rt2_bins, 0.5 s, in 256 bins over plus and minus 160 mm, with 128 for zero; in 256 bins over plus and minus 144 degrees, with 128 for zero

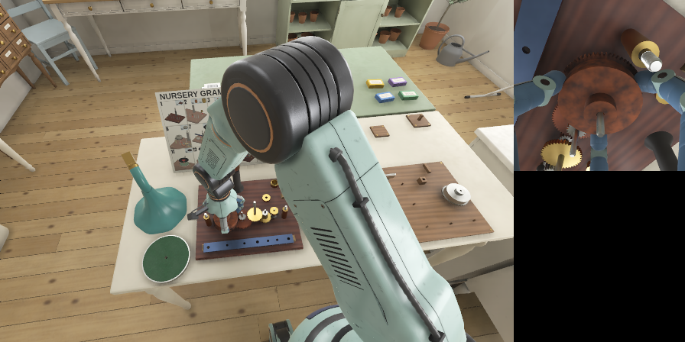R 384 251 55, 0 0 -100, 100 -3 0, 69, tips 0 -42 146, 37 22 147, -37 21 146. Base. Head -8 54. Camera 43 200 759, 58 -8 -81, -14 -99 0

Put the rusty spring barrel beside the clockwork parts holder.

0 128 126 189 128 128 127 158 128 128 128 128 128 128 128 128 128 128 128 128 128 128
